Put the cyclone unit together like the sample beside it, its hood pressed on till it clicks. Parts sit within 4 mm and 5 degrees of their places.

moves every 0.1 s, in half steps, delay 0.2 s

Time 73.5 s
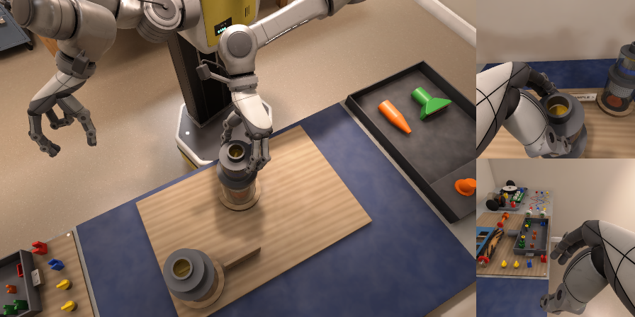C563 R412628325511587451402500479058t513514634i525588636m507587636r489543571e365579408 L494651330464586465429500570069t512490634i525405636m507405635r489453560e563605424

Lt505442481
L500506502t505442481
L500514502t505442481
L501520504t505441481
L500526502t505441481
L500530502t506442481i497529497
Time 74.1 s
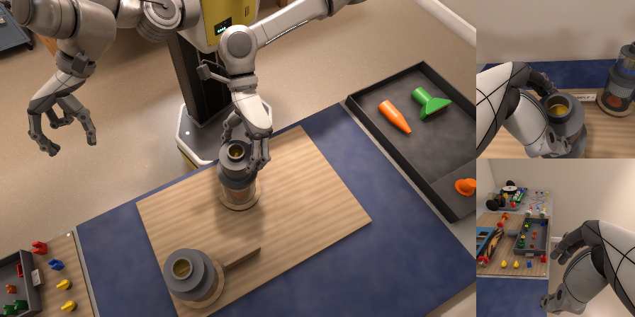C563 R412628325511586451402500479058t513514634i525588636m507587636r489543571e365579408 L494651330464586464429500570069t512491634i526405636m507405635r489453560e563606424

L498534500t506442481m498532492
L498536500t506442481
Lt506442481
L500524502t506442481
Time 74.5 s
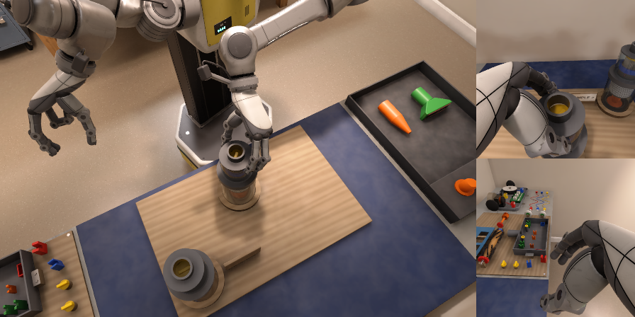C563 R412628325511586451402500479058t513514634i525588636m507587636r489543571e365579408 L494652330464586463429500570069t512490634i527405636m508405635r489453560e563607424

L500512502t506442481
L500502502t506442481e494492499
L498492502t506442481
L499488504t506441481
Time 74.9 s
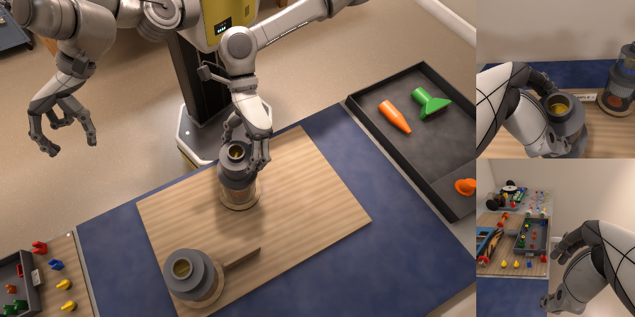C563 R412628325511587451402500479058t513514634i525588636m507587636r489543571e365580408 L494652330464586464429500570069t512491634i527405636m507405635r489453560e563607424

L499488504t506441481
L501488504t506441481
Lt506441481
Lt506441481
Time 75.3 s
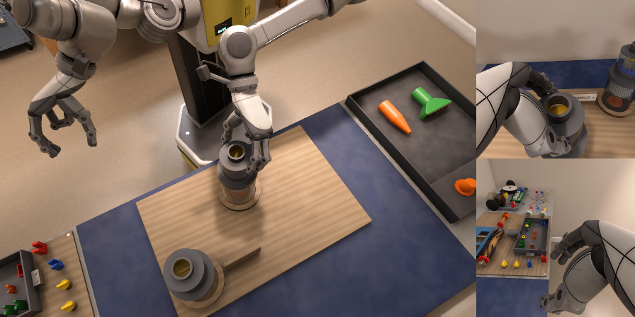C563 R412628325511587451402500479058t513514634i525588636m507587636r489543571e365579408 L494651330465587464429500570069t512491634i526405636m506405635r489453560e563605424

Lt506441481
Lt505441481
L499502506500500500500t505441481i498529497
L499508506t503454489i499522498m500524495
L499506504500500500500t500484499i499508500m500509499
